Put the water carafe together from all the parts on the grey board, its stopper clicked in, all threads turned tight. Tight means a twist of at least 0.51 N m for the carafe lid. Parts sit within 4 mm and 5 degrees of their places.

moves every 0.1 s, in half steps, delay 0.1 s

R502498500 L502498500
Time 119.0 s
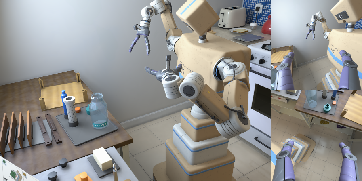C526 R502614612474590465428507570126t500426646i500574647e546562687 L529600508495507600600498505126t500575646i500426647e583625434

R502494500 L502494500
R502482502e508480497 L504482502e494488503
R504470502e517462496 L504468502e491476507
R504458500e517450494 L504458502e491466507
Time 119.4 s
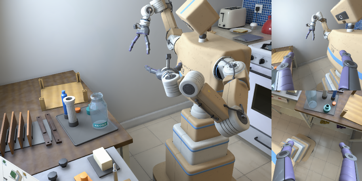C526 R502612612475590465428507569126t500426646i500574647e547560687 L529598508495507600600498505126t500575646i500426647e582624434

R502448500e515448492 L504450502e489458507
R502448500e513450494 L502450500e489456507
R502456500e509454495 L502454500e491458505
R502462502e506456497 L502460502e496462503
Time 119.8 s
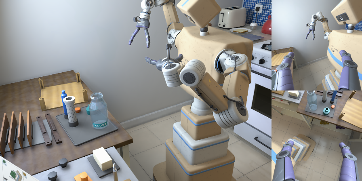C526 R502601612474590465428507569126t500426646i500574647e551550685 L529587508495507600600498505126t500575646i500426647e581616435

R502462502e504456499 L502462502e498462504
R502460500e504454499 L504460500e498460504
R502460500e502456496 L504460500e498460504
R502460500e504458497 L502460502e496460503
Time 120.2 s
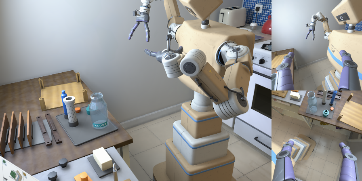C526 R502593612475590465428507570126t500426646i500574647e552540685 L529579508495507600600498505126t500575646i500426647e580607436

R502460502e504458497 L502460502e496460503
R502460502e504458499 L502462500e496462503
R502460500e504456497 L502460500e496460503
R502460500e504454497 L502458502e493460505
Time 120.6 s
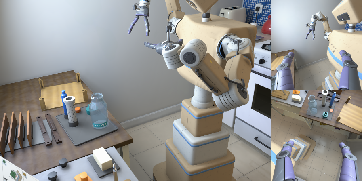C526 R502585612475590465428507570126t500426646i500574647e554531684 L529572508495507600600498505126t500575646i500426647e579599437

R504466500e500456498 L502466502e498464504
R502476502e500464500 L504478500e500474504
L504492500
hold
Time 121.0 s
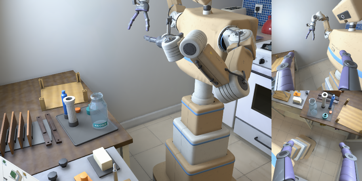C526 R502579612474590465428507570126t500426646i500574647e554522684 L529565508495507600600498505126t500575646i500426647e579592438

L502496502
hold
hold
B501500501
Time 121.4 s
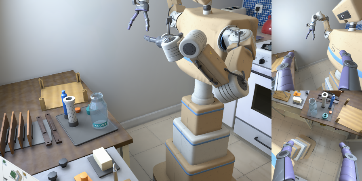C526 R502579612475590465428507570126t500426646i500574647e555522684 L529565508495507600600498505126t500575646i500426647e579592438

B506500503
R502498500 B514500507
B523500512
B531500517
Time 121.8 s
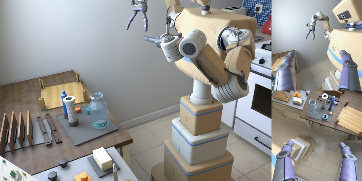C526 R498579609475590465427507568126t500426646i500574647e550522683 L526565506493507600600498507126t500575646i500426647e577592437

B537501520
B541501522
B542501522
B542501522
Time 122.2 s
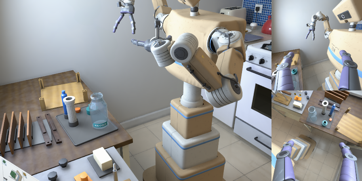C526 R479579597477590463423507564126t500426646i500574647e529521674 L514565495487507599599498513126t500575646i500426647e571592431

B539500521
B534500519
B527500515
B519500510
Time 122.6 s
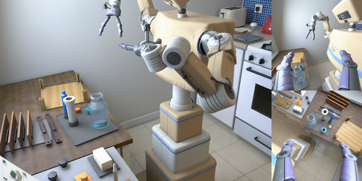C526 R464579586480590462420507559126t500426646i500574647e507522665 L504565486482507598598498519126t500575646i500426647e564592424

B511500505
hold
hold
hold
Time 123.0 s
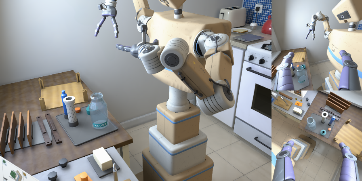C526 R459579581480590462419507558126t500426646i500574647e501522661 L501565483480507598598498520126t500575646i500426647e562592421

hold
hold
R495496503494506498500t500512500i500488500
R488490505489514495500
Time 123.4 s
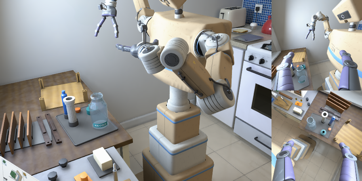C526 R459579581480590461419507558126t500426646i500573647e500522661 L501565483480507598598498520126t500575646i500426647e561592421

R476486510480526490500t500510499i500490499
R463482512469538485500t500507499i500490499
R453484518460548478500t500506500i500489500
R446486520456554473500t500506500i500495500
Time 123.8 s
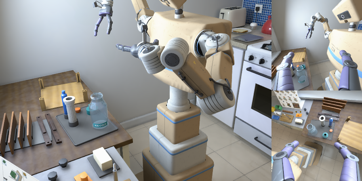C526 R452576583478584450436527572099t500441646i500557647e498528666 L501565483480507598598498520126t500575646i500426647e562592421

R442492521455556468500t500506500i500495500
R442498521454556464500t500507500i500496500
R443508517455554460500t500504501i500486500
R445516511458550457500t500500501i500498500
